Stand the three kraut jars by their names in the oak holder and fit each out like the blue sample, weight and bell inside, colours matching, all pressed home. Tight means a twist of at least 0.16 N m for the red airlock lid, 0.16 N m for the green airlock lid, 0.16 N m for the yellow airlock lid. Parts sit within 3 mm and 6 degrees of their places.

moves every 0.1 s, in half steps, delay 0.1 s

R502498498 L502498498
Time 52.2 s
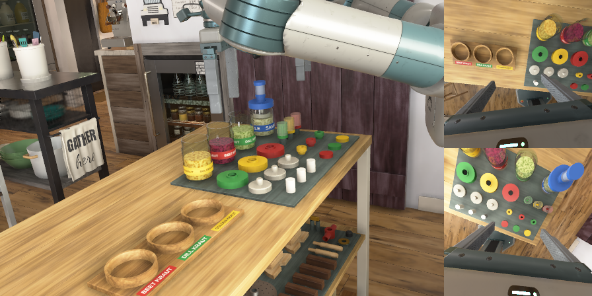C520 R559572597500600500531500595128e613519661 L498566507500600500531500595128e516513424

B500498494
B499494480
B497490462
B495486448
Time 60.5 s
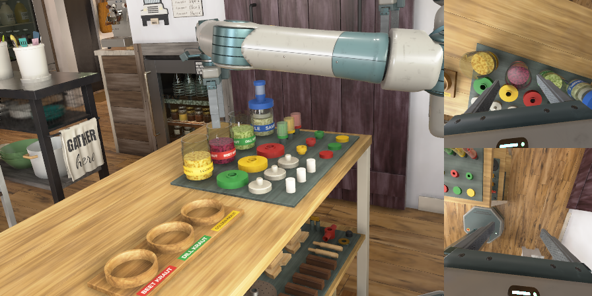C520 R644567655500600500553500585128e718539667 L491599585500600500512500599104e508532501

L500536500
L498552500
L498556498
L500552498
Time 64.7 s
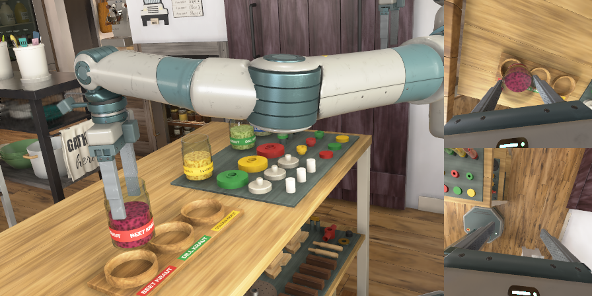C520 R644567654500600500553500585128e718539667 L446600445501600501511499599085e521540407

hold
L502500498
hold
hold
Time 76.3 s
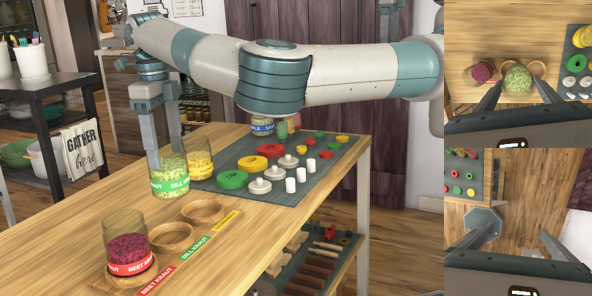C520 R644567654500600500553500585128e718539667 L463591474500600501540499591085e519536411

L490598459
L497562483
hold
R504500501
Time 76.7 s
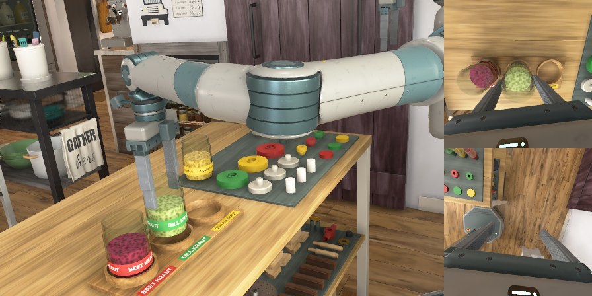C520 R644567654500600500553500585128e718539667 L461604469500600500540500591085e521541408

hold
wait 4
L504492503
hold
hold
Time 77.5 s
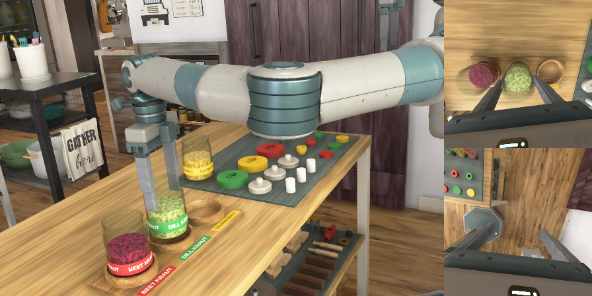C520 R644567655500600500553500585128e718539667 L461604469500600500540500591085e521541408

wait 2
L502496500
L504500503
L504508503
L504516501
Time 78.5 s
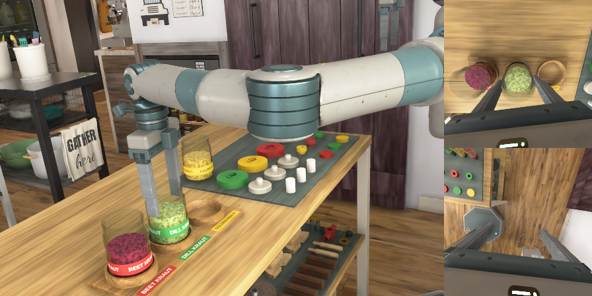C520 R644567655500600500553500585128e718539667 L462609469500600500540500591085e521543408

L502504498
L502500498
hold
L500500498
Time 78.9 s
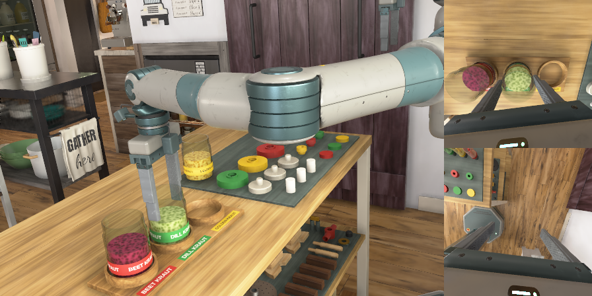C520 R644567655500600500553500585128e718539667 L462611469500600500540500591085e521543407

hold
hold
L500498500
L500498500500500500515
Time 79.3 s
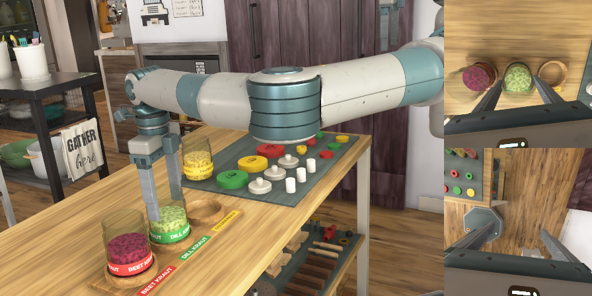C520 R644567655500600500553500585128e718539667 L462611469500600500540500591085e521543408

hold
L502498498
hold
L502492498
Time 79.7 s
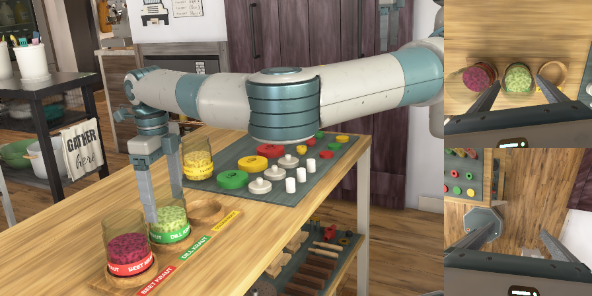C520 R644567655500600500553500585128e718539667 L461611469500600500540500591100e521543408

L502466498
L502432500
L503390505e496460511
L505364517
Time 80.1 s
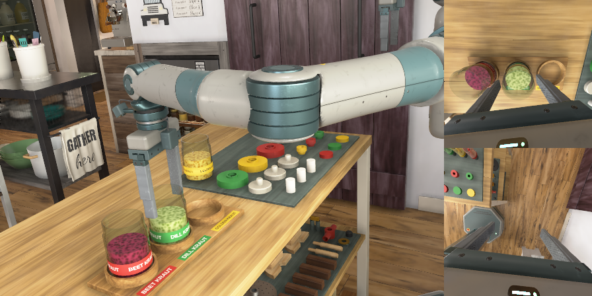C520 R644567655500600500553500585128e718539667 L461604469500600500540500591100e521540408

L509368555500502500500
L515398595500504500504
L520446631500506500500
L522488650498506500500
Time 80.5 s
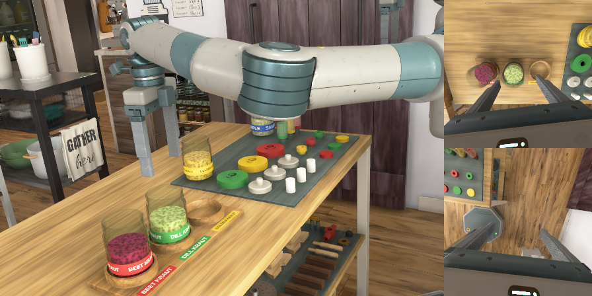C520 R644567655500600500553500585128e718539667 L463584479500600501542500591100e516533417

L525516658500508500500
L524526662500508500500e453490617
L524528662502508500500e459492620
L524528662500508500500e463494631
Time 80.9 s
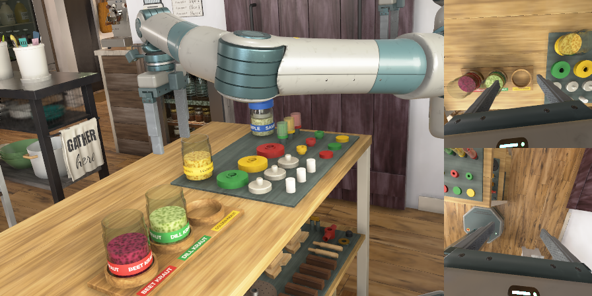C520 R644567655500600500553500585128e718539667 L466586506500600500546500589104e508530436

L524530662502508500500e468502634
L524530662502510500500e476504638
L524532660502508500500
L523532654502508500500
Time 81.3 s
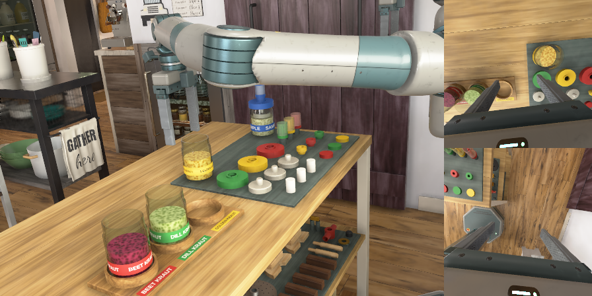C520 R644567655500600500553500585128e718539667 L470592534500600500550500587104e503531459

L520536633502508500500
L516538601
L510528561
hold
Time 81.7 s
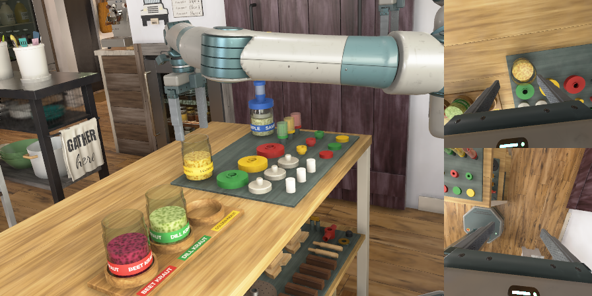C520 R644567655500600500553500585128e718539667 L473598556500600500553500585104e503534477

hold
hold
hold
hold
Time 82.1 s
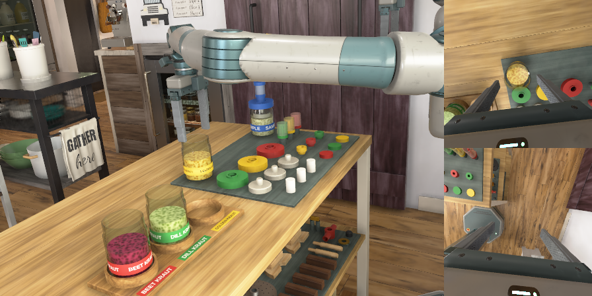C520 R644567655500600500553500585128e718539667 L473599558500600500554500584104e503534478

hold
hold
L499498494
hold
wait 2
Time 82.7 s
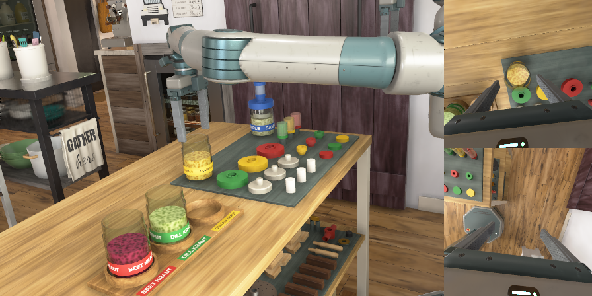C520 R644567655500600500553500585128e718539667 L473599558500600500554500584104e503534477

hold
L500518498
L498536498
L499554496
L499558496
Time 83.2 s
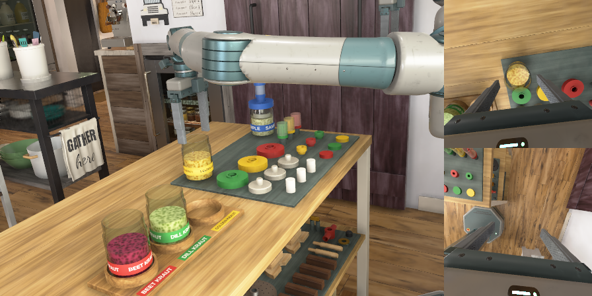C520 R644567655500600500553500585128e718539667 L473603558500600500554500584104e502537478

L501554496
L502542498
L503528496
L500514498500500502472
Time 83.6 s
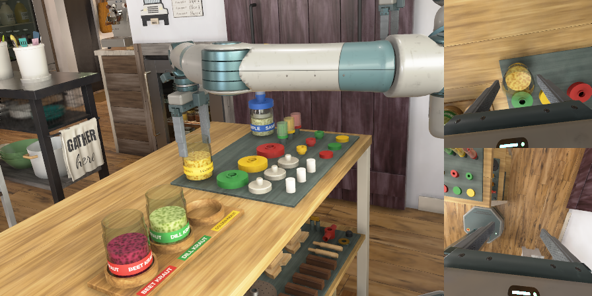C520 R644567655500600500553500585128e718539667 L473612558500600500554500584104e502541477

hold
hold
hold
L501494496
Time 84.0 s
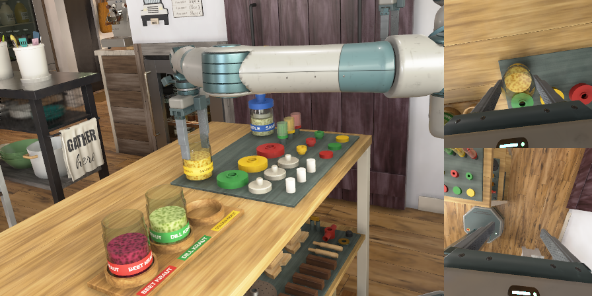C520 R644567655500600500553500585128e718539667 L473613558500600500554500584085e502541478

L501470494
L502440490
L503398474
L506374450e504436460
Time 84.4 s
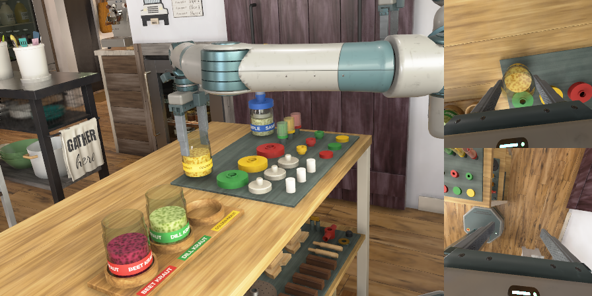C520 R644567655500600500553500585128e718539667 L473606557500600500554500584085e502538476

L510388414e506442422
L512418382
L513466360500500498500
L513502349
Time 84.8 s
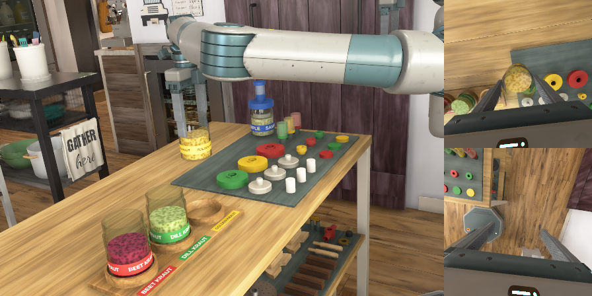C520 R644567655500600500553500585128e718539667 L475591540499600500554500584085e503530459

L513528347
L513540349
L514546352
L515546356e540532377
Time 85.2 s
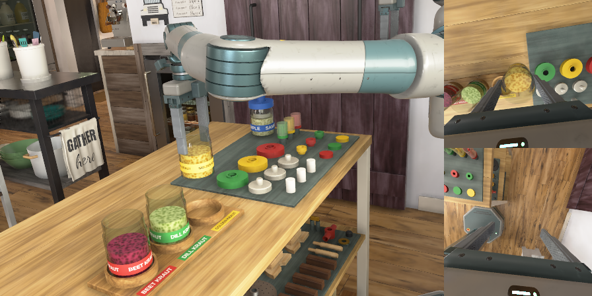C520 R644567655500600500553500585128e718539667 L476597514500600500554500584085e508535435

L514542374e540524396
L510530400e535516419
L507518438
L504504470
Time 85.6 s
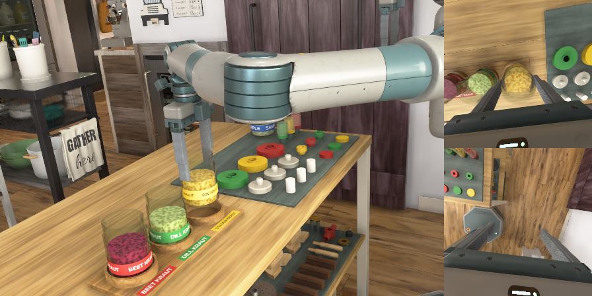C520 R644567654500600500553500585128e718539667 L478604496500600500554500584085e514539419

hold
hold
hold
L502494498
hold
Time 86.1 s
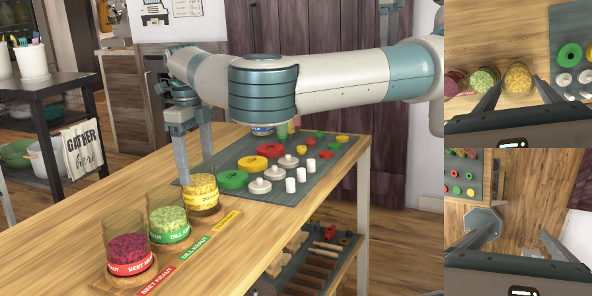C520 R644567655500600500553500585128e718539667 L478604495500600500554500584085e514539418

hold
hold
L504494501
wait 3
L502498500
L502504500
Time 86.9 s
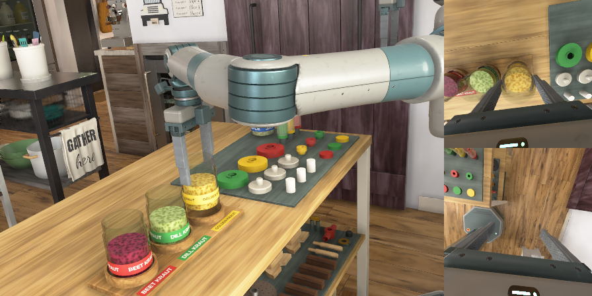C520 R644567655500600500553500585128e718539667 L478604495500600500554500584085e514539418

L502512500
L502520498
L502524498
L502526498
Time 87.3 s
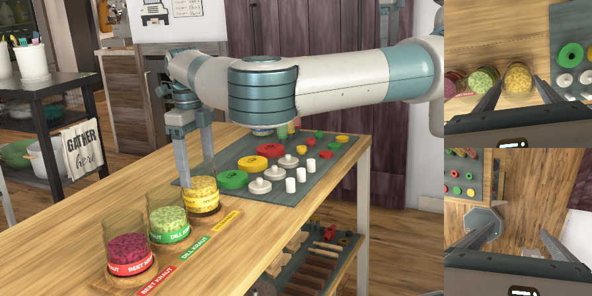C520 R644567655500600500553500585128e718539667 L478608495500600500554500584085e514541418

L502520498
L502512498
L502506498
hold
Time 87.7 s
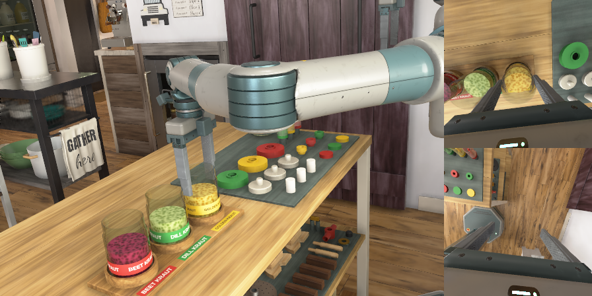C520 R644567655500600500553500585128e718539667 L478612495500600500554500584085e514542418

hold
hold
hold
L500498498500500500514
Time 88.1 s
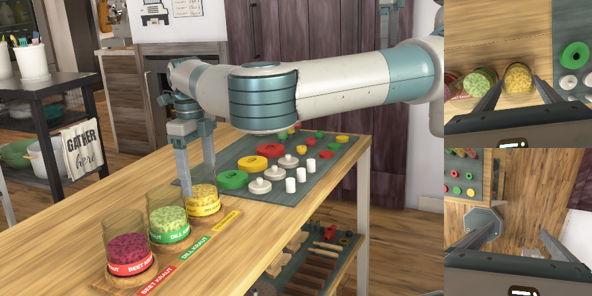C520 R644567655500600500553500585128e718539667 L478612495500600500554500584085e514542418

hold
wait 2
L502494498
L502468498
L502434500
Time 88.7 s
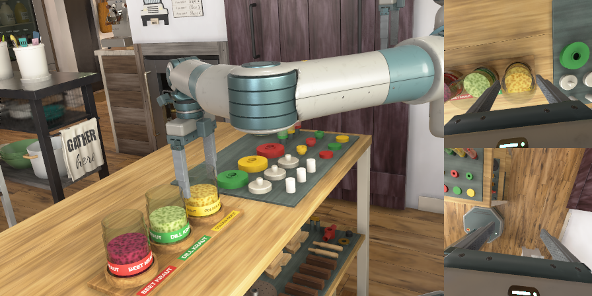C520 R644567655500600500553500585128e718539667 L478611495500600500554500584099e514542418

L505392503
L514372509e497452516
L544394534500494500500e493452525
L575438560500488500460e486466536
